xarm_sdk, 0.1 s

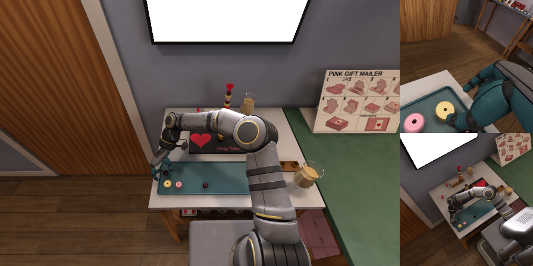R 345 293 56, -39 -19 -90, -45 90 0, 26, tips 12 13 105, 12 66 105, 6 37 62. Base. Head -1 50. Camera 18 159 695, 65 -1 -76, -1 -100 0
arm.set_servo_cartesian([345.1, 293.4, 55.8, 180.0, -25.6, -153.5])
arm.set_gripper_position(276)
arm.move_thumb(12.4, 12.7, 104.6)
arm.move_index(12.5, 65.9, 105.3)
arm.move_middle(5.6, 36.9, 61.9)
base.move(0.0, 0.0, 0.0)
head.move(-0.7, 49.6)

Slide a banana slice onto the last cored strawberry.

arm.set_servo_cartesian([346.4, 293.1, 51.0, 180.0, -25.2, -153.7])
arm.set_gripper_position(274)
arm.move_thumb(12.5, 12.4, 104.6)
arm.move_index(12.5, 65.7, 105.3)
arm.move_middle(5.6, 36.9, 62.0)
base.move(-0.1, -0.1, 0.0)
